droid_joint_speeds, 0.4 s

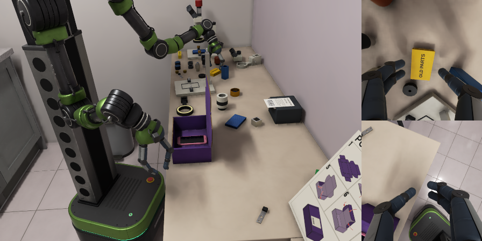R joints 28 -1 121 33 -89 106, 497 -384 881, 27 -25 -93, -67 -74 1, 23, tips 0 -21 146, 12 19 146, -12 20 146. L joints 55 24 78 40 -94 104, 448 624 808, 0 -1 -100, 89 -45 0, 67, tips 0 43 145, 12 -42 147, -12 -42 147. Torso joints 582. Base. Camera 819 -1001 1482, -30 79 -53, 95 31 -8

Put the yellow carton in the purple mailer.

[0.00, 0.00, 0.00, 0.00, 0.00, 0.00, 0.82, 0.000, 0.000, 0.000, 0.000, 0.000, 0.000, 0.000, 0.000, 0.000, 0.00, 0.00, -0.11, 0.00, 0.08, -0.07, 0.47, 0.000, 0.000, 0.000, 0.000, 0.000, 0.000, 0.000, 0.000, 0.000, 0.000, 0.000, 0.000, 0.000]
